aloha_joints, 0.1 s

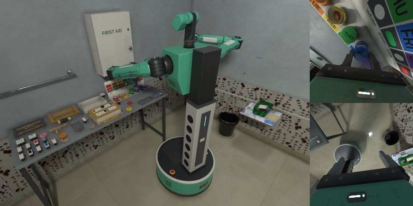R joints 105 80 -94 131 -81 97 -127, 404 -363 1075, 0 0 -100, -1 -100 0, 110. L joints 72 34 -87 85 -104 81 -72, 643 183 840, 0 -1 -100, 84 -54 0, 47. Torso joints 655. Base. Camera -867 780 1605, 75 -40 -53, -49 -87 -3
[1.251, 0.594, -1.511, 1.475, -1.821, 1.422, -1.250, 0.43, 1.838, 1.390, -1.633, 2.294, -1.409, 1.687, -2.222, 1.00, 0.655, 0.000, 0.000, 0.000]

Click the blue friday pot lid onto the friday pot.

[1.242, 0.590, -1.515, 1.466, -1.827, 1.411, -1.252, 0.35, 1.838, 1.391, -1.633, 2.294, -1.409, 1.687, -2.222, 1.00, 0.655, 0.000, 0.000, 0.000]
